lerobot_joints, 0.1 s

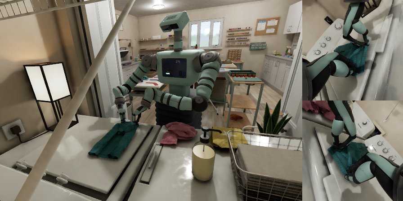R joints 22 40 -25 111 69 -76 19, 452 -164 27, 6 6 -100, 73 67 9, 0, tips 13 27 105, 18 39 104, 5 37 104. L joints 50 13 -66 100 42 -101 99, 418 -78 24, 9 -2 -100, -96 27 -9, 0, tips 11 -47 101, 17 -41 103, 3 -45 103. Torso joints 344. Base. Camera 1013 470 470, -76 -55 -35, -57 82 -6
{"right_j1.pos": 21.9, "right_j2.pos": 39.7, "right_j3.pos": -25.3, "right_j4.pos": 110.5, "right_j5.pos": 69.2, "right_j6.pos": -75.6, "right_j7.pos": 18.8, "right_grip.pos": 0, "right_thumb_x.pos": 13.4, "right_thumb_y.pos": 27.0, "right_thumb_z.pos": 104.6, "right_index_x.pos": 18.2, "right_index_y.pos": 38.5, "right_index_z.pos": 104.3, "right_middle_x.pos": 5.3, "right_middle_y.pos": 36.9, "right_middle_z.pos": 104.4, "left_j1.pos": 50.3, "left_j2.pos": 13.3, "left_j3.pos": -65.8, "left_j4.pos": 100.2, "left_j5.pos": 42.1, "left_j6.pos": -101.5, "left_j7.pos": 99.4, "left_grip.pos": 0, "left_thumb_x.pos": 11.1, "left_thumb_y.pos": -47.5, "left_thumb_z.pos": 100.6, "left_index_x.pos": 17.3, "left_index_y.pos": -41.5, "left_index_z.pos": 102.6, "left_middle_x.pos": 3.2, "left_middle_y.pos": -45.2, "left_middle_z.pos": 102.9, "t1.pos": 344.0, "forward.pos": 0.0, "left.pos": 0.0, "turn_left.pos": 0.0}

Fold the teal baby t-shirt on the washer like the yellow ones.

{"right_j1.pos": 22.5, "right_j2.pos": 39.2, "right_j3.pos": -25.5, "right_j4.pos": 109.5, "right_j5.pos": 69.1, "right_j6.pos": -75.4, "right_j7.pos": 18.5, "right_grip.pos": 0, "right_thumb_x.pos": 15.3, "right_thumb_y.pos": 52.8, "right_thumb_z.pos": 94.1, "right_index_x.pos": 14.9, "right_index_y.pos": 23.3, "right_index_z.pos": 96.2, "right_middle_x.pos": 4.1, "right_middle_y.pos": 30.7, "right_middle_z.pos": 100.5, "left_j1.pos": 50.5, "left_j2.pos": 13.6, "left_j3.pos": -65.8, "left_j4.pos": 99.5, "left_j5.pos": 42.0, "left_j6.pos": -100.4, "left_j7.pos": 98.8, "left_grip.pos": 0, "left_thumb_x.pos": 15.4, "left_thumb_y.pos": -60.4, "left_thumb_z.pos": 93.5, "left_index_x.pos": 17.2, "left_index_y.pos": -33.7, "left_index_z.pos": 98.9, "left_middle_x.pos": 3.4, "left_middle_y.pos": -42.1, "left_middle_z.pos": 101.8, "t1.pos": 343.8, "forward.pos": 0.0, "left.pos": -0.1, "turn_left.pos": 0.0}
